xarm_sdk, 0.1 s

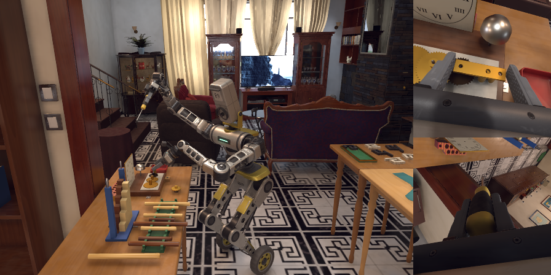R 480 -284 1234, 67 38 -64, 4 84 54, 29. L 522 -144 881, 63 -52 -57, -64 -77 0, 77. Base. Camera 1307 1345 1553, -59 -75 -29, -78 62 -2
right.set_servo_cartesian([480.1, -283.7, 1234.2, 140.0, 33.1, 152.7])
right.set_gripper_position(224)
left.set_servo_cartesian([521.6, -144.3, 881.2, -179.8, -55.0, -39.6])
left.set_gripper_position(594)
base.move(0.0, 0.0, 0.0)

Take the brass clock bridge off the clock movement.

right.set_servo_cartesian([480.0, -283.4, 1234.4, 140.0, 33.2, 152.7])
right.set_gripper_position(148)
left.set_servo_cartesian([497.1, -115.5, 867.1, -179.8, -55.0, -43.0])
left.set_gripper_position(517)
